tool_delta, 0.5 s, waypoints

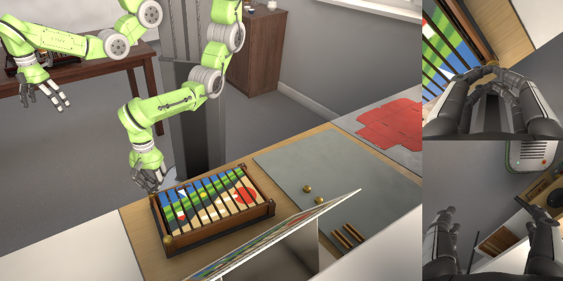R -598 486 861, 0 100 0, 96 0 -28, 126, tips 18 -74 147, 18 74 147, -18 74 147, -18 -74 147. L -203 635 602, 0 100 -1, -98 0 19, 0, tips 18 4 146, 18 -6 146, -18 -5 146, -18 5 146. Base. Camera 721, -2 61 79, 100 3 0

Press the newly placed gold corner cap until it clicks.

R498500500500500500500 L495479464500499496500t500496497i500509495m500510494r500491494 B500500500
